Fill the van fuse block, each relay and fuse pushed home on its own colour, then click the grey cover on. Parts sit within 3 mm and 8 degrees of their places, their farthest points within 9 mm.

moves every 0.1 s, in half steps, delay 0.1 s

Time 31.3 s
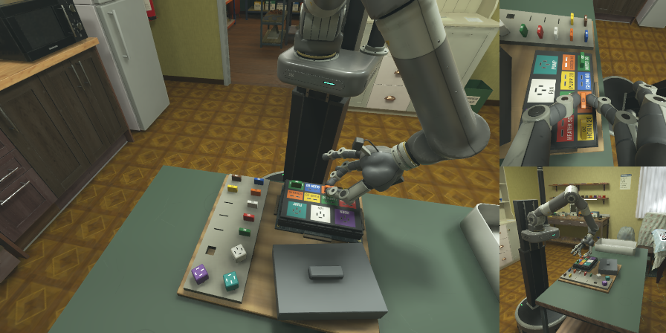C543 R554625363440576524528492596008t500484675i530597676m500515678r470595676e540499380

Rt500498500i500512494m500502500r500512494
R500486500t500498501i500517490r500520489
R498460501t500498501i500516490r500520488
R478450508500500497500t500498501r500518488
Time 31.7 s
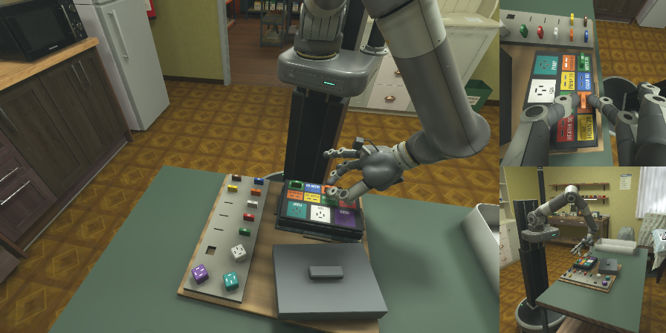C543 R554624363440576524527492596013t500482675i530607671m500518677r470604672e540498380

R441458520499500493500i500515488r500512491e446450545
R415476529498500491500r500509493e427454553
R403492534497500490500i500512490
R405502532498500488500r500503497
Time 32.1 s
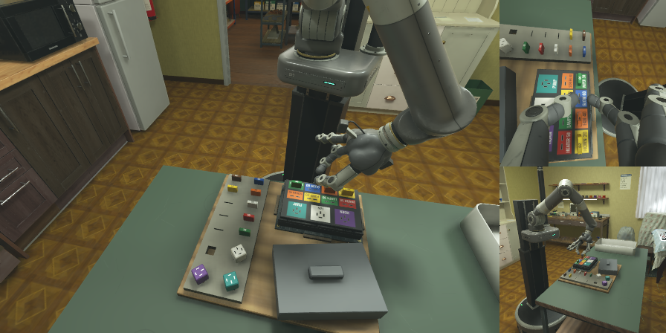C543 R543616367443579523527492596015t500480676i530619662m500518678r470622659e530487390

R403506531498500488500i500502498
R402510532497500490500r500501499e435478556
R403514531498500491500r500503497e438484554
R414522527500500490500e446494545
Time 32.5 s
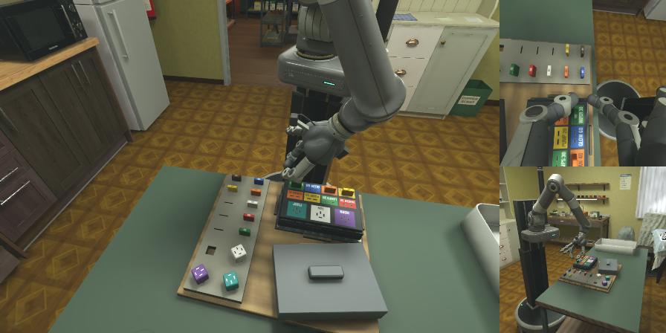C543 R522617374450584521526492596015t500480676i530624657m500518678r470622659e515480403

R430536522498500491500r500503497e452508530
R453546516498500494500
R478550508499500496500r500503497
R496546501
